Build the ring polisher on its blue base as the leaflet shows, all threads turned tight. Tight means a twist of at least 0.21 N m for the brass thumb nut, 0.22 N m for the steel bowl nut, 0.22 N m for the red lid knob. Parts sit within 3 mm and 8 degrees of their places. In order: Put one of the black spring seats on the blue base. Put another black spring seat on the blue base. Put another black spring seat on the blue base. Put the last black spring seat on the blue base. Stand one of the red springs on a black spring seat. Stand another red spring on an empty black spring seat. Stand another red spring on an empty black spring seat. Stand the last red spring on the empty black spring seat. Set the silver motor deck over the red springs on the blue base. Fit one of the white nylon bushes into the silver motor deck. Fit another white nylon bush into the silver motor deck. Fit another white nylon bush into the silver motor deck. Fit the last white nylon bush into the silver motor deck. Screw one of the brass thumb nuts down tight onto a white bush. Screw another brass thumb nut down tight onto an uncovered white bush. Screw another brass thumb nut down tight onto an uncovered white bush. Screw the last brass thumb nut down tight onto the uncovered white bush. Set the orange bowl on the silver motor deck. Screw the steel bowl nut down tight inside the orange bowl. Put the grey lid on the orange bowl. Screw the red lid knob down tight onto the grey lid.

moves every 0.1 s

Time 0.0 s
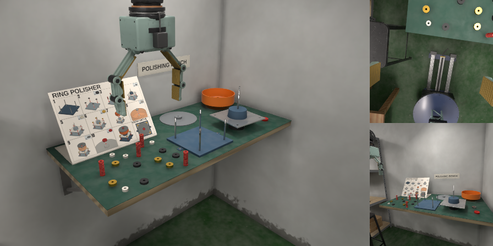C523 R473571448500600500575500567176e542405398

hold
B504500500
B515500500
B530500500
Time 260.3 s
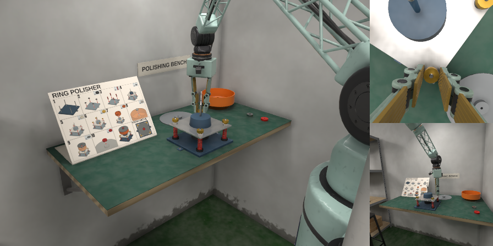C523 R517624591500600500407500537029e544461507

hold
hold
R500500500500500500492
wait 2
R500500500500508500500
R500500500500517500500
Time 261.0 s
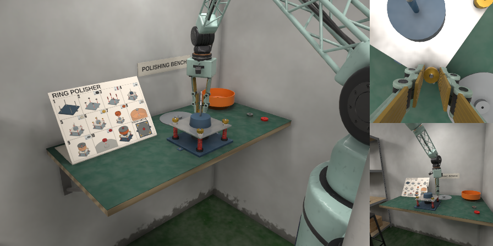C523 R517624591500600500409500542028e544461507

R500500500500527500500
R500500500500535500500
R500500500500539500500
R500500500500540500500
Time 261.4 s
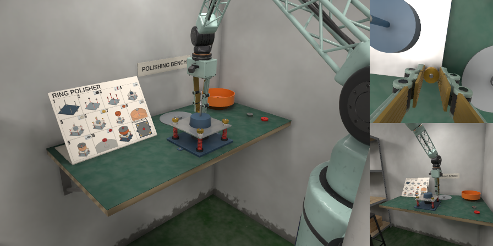C523 R517624591500600500440500580028e544461508

R501500500500540500500
R501500500500540500500
R500500500500539500500
R500500500500539500500
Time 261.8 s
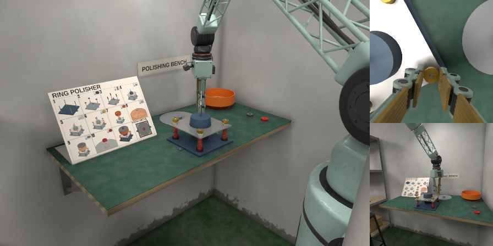C523 R517624591500600500497500600028e544461508

R500500500500540500500
R501500500500540500500
R501500500500539500500
R501500499500539500500
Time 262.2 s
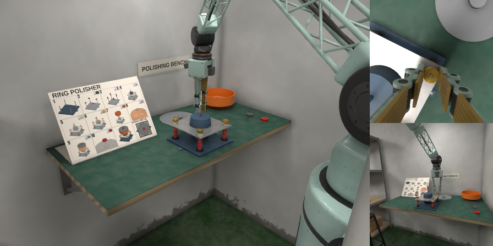C523 R517625591500600500555500583028e544461508

R500500499500539500500
R500500499500540500500
R500500499500540500500
R501500499500540500500
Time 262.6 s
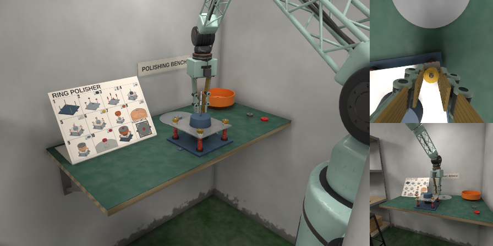C523 R517625591500600500593500536028e545461508

R500500499499539500500
R500500499499539500500
R500500499499539500500
R500500499500540500500
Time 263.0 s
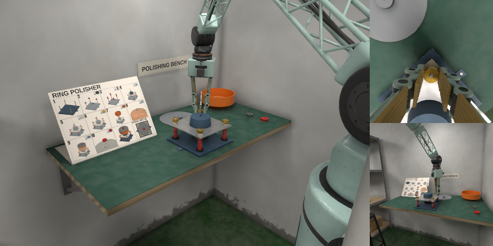C523 R517625591500600500597500477028e545461508

R500500499500540500500
R500500499500539500500
R500500499500539500500
R500500499500540500500
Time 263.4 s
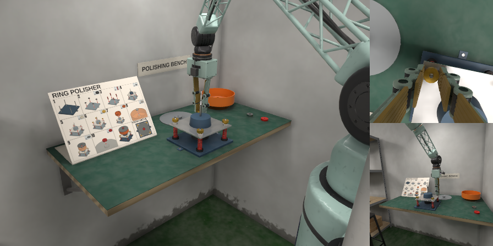C523 R517625591500600500566500425028e544460507

R500500500499540500500
R500500500499539500500
R500500500500539500500
R500500499500539500500
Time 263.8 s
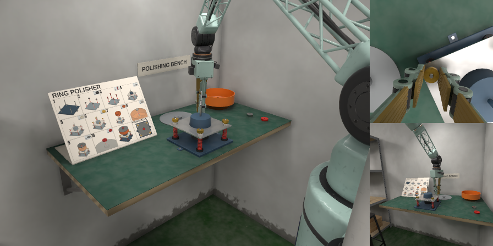C523 R517625591500600500511500401028e544461508

R500500500500540500500
R500500500500540500500
R500500500500539500500
R500500500500539500500
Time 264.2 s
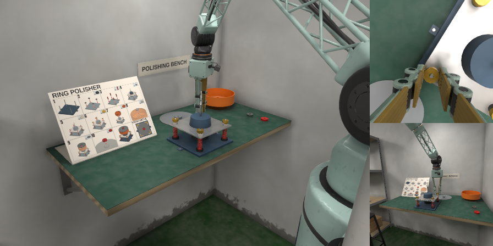C523 R517625591500600500452500412028e544461508

R500500500500535500511
R500500500500529500500
hold
R500500500500496500500
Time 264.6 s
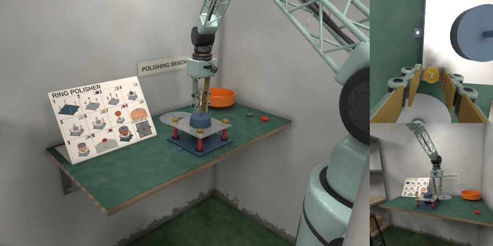C523 R517625591500600500421500439040e544461508

R500500500500480500500
R500500500500468500500
R500500500500461500500
R500500500500460500500
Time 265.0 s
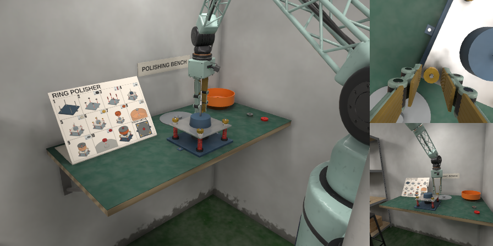C523 R517625591500600500454500411040e544461508

R500500500500460500500
R500500500500461500500
R500500500500461500500
R500500500500460500500
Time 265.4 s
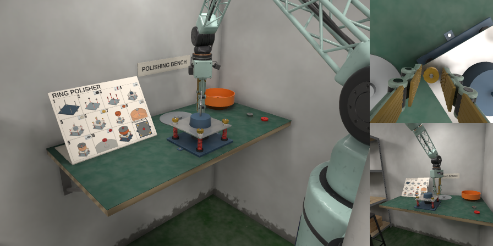C523 R517625591500600500513500401040e544461508

R500500500500460500500
R500500500500461500500
R500500500500461500500
R500500500500461500500
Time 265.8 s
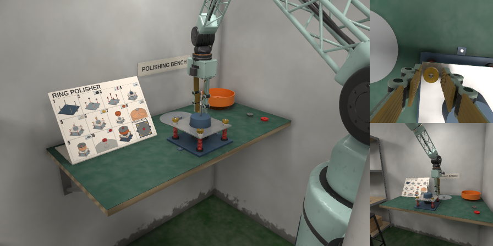C523 R517625591500600500568500427040e544461508

R500500500500461500500
R500500500500461500500
R500500500500460500500
R500500500500460500500
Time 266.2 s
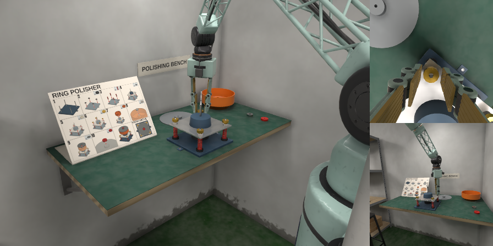C523 R517625591500600500598500479040e544461508

R500500500500460500500
R500500500500461500500
R500500500500461500500
R500500500500460500500
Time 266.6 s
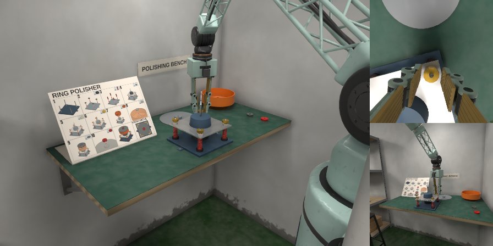C523 R517625591500600500592500539040e545461508

R500500500500461500500
R500500500500461500500
R500500500500461500500
R500500500500461500500
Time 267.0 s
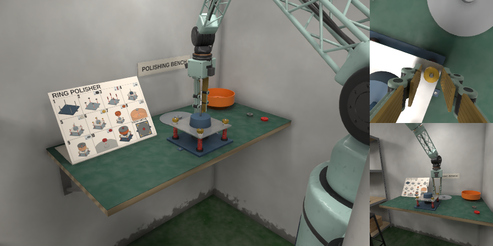C523 R517625591500600500553500585040e545461508

R500500500500461500500
R500500500500460499500
R500500500500460500500
R500500500500461500500
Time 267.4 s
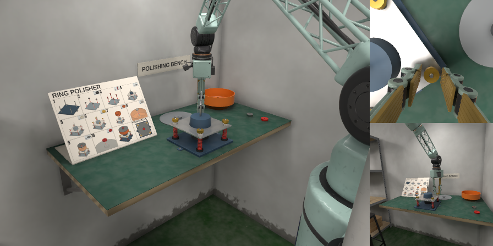C523 R517625591500600500495500600040e544461508

R501500500500461500500
R499500500500460500500
R500500500500460500500
R500500500500461500500
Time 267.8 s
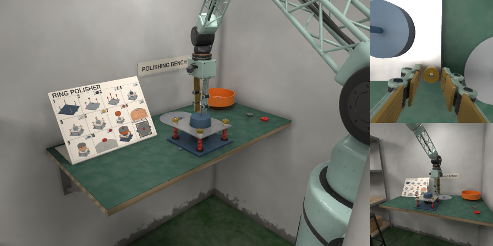C523 R517625591500600500438500579040e544461508

R500500500500462500481
R500500500500468500500
R500500500500477500500
R500500500500495500500
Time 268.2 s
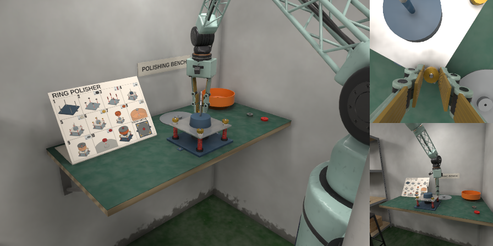C523 R517625591500600500409500541029e544461508

R500500500500513500500
R500500500500527500500
R500500500500536500500
R500500500500539500500
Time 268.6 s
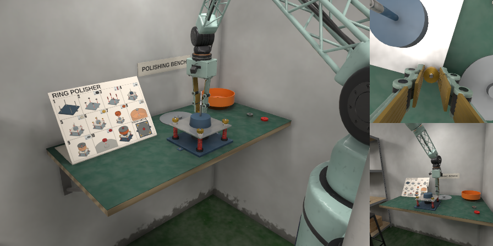C523 R517625591500600500429500570029e544461508

R500500500500539500500
R500500500500539500500
R500500500500539500500
R500500500500540500500
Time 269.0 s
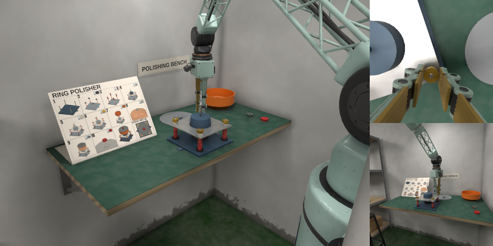C523 R517625591500600500481500598029e544461508

R500500500500540500500
R500500500500539500500
R500500500500539500500
R500500500500540500500
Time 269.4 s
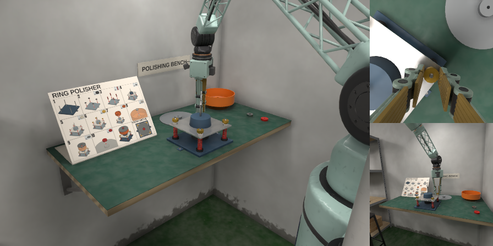C523 R517625591500600500541500591029e544461508

R500500500500540500500
R500500500500539500500
R500500500500539500500
R500500500500539500500
